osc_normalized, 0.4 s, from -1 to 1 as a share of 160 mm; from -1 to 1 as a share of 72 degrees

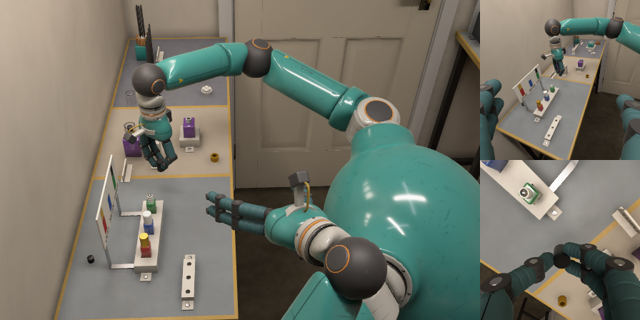R 576 -107 116, 0 -2 -100, 89 -46 1, 9, tips 0 -14 145, 12 11 146, -12 13 146. L 271 204 374, 64 -69 -33, -76 -62 -17, 126, tips 0 75 145, 12 -74 147, -12 -74 147. Base. Camera 164 754 937, 18 -73 -66, -97 -24 0

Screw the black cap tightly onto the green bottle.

[-0.007, 0.351, 0.166, 0.005, 0.001, 0.568, 1.00, 0.000, 0.000, 0.000, 0.000, 0.000, 0.000, 0.000, 0.000, 0.000, 0.000, 0.000, 0.000, 0.000, 0.000, 0.000, -1.00, 0.000, 0.000, 0.000, 0.000, 0.000, 0.000, 0.000, 0.000, 0.000, 0.000, 0.000, 0.000]
